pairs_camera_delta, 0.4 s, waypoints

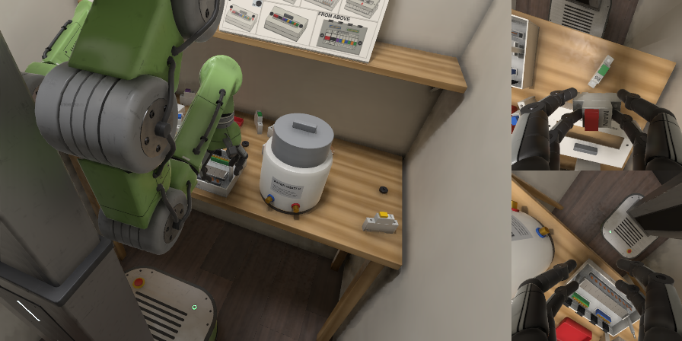R -91 -2 760, -8 73 68, -91 23 -35, 58, tips 19 -37 147, 18 37 146, -18 37 147, -18 -37 146. L -461 -211 953, -9 78 62, -99 -12 2, 57, tips 18 37 146, 18 -36 147, -18 -27 149, -18 29 149. Base. Camera 1442, 8 -73 -68

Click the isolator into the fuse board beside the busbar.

R: position x=+0 y=+0 z=+0 rotation rx=+0.1 ry=+0.0 rz=+0.0 thumb thumb_x=+0 thumb_y=+0 thumb_z=+0 index index_x=+0 index_y=+0 index_z=+0 middle middle_x=+0 middle_y=+0 middle_z=+0 ring ring_x=+0 ring_y=+0 ring_z=+0 | L: position x=+109 y=+10 z=-35 rotation rx=-4.2 ry=+32.9 rz=+24.4 grip=+1 thumb thumb_x=+0 thumb_y=+0 thumb_z=+0 index index_x=+0 index_y=+0 index_z=+0 middle middle_x=+0 middle_y=+15 middle_z=-4 ring ring_x=+0 ring_y=-15 ring_z=-3 | base forward=+0 left=+0 turn_left=+0.0
